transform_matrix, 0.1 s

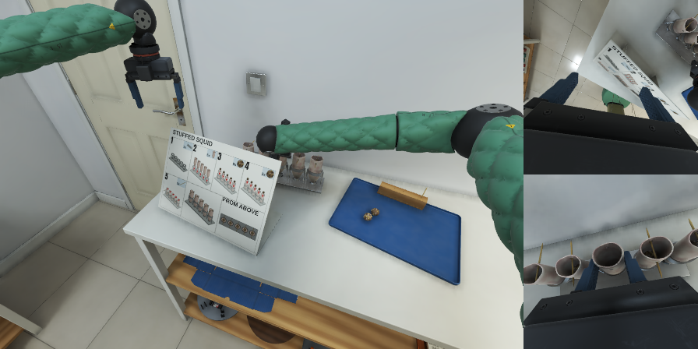R 913 -75 126, 67 -24 -70, -34 -94 0, 44. L 806 300 374, 0 0 -100, 0 -100 0, 110. Base. Camera 152 3 641, 77 0 -63, 0 -100 0
right matrix: 0.657 -0.340 0.673 0.913 -0.236 -0.941 -0.244 -0.075 0.716 0.002 -0.698 0.126; gripper: 0.044
left matrix: 1.000 0.000 -0.001 0.806 0.000 -1.000 0.000 0.300 -0.001 0.000 -1.000 0.374; gripper: 0.110
base: 0.000 0.000 0.000

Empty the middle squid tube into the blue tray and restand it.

right matrix: 0.657 -0.339 0.673 0.913 -0.235 -0.941 -0.245 -0.075 0.717 0.003 -0.698 0.117; gripper: 0.036
left matrix: 1.000 0.000 -0.001 0.806 0.000 -1.000 0.001 0.300 -0.001 -0.001 -1.000 0.374
